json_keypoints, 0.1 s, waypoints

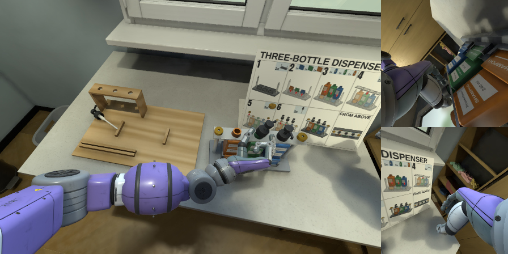R 398 -444 243, 1 0 -100, 37 -93 0, 39, tips 15 20 124, 24 73 125, 7 74 126, -10 40 66. L 426 -181 158, 91 -37 20, 37 93 4, 24, tips 13 -20 124, 15 -74 126, 7 -44 66, -10 -42 59. Base. Head 3 54. Camera 148 4 573, 58 3 -81, 5 -100 0
{"right": {"points": [397.2, -443.9, 362.5, 387.1, -416.6, 242.5, 409.0, -471.0, 242.5], "thumb": [15.3, 19.8, 124.5], "index": [24.2, 72.9, 125.2], "middle": [6.7, 73.9, 125.6], "ring": [-9.9, 39.9, 65.9]}, "left": {"points": [317.4, -137.5, 134.3, 434.5, -160.9, 159.1, 418.4, -201.9, 157.5], "thumb": [13.5, -19.9, 124.3], "index": [15.2, -74.0, 125.6], "middle": [6.6, -44.0, 66.4], "ring": [-9.8, -41.8, 59.1]}, "base": [0.0, 0.0, 0.000], "head": [0.051, 0.948]}

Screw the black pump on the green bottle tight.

{"right": {"points": [396.4, -443.8, 362.4, 386.2, -416.2, 242.3, 408.2, -471.1, 242.4], "thumb": [14.5, 18.9, 124.5], "index": [24.0, 73.4, 125.2], "middle": [6.7, 74.4, 125.6], "ring": [-9.9, 39.8, 64.1]}, "left": {"points": [277.8, -122.5, 146.9, 395.3, -144.7, 172.1, 378.3, -187.9, 170.4], "thumb": [13.6, -19.0, 124.3], "index": [15.2, -75.6, 125.6], "middle": [6.6, -44.0, 73.4], "ring": [-9.8, -40.4, 65.5]}, "base": [-0.1, 0.2, 0.000], "head": [0.049, 0.946]}
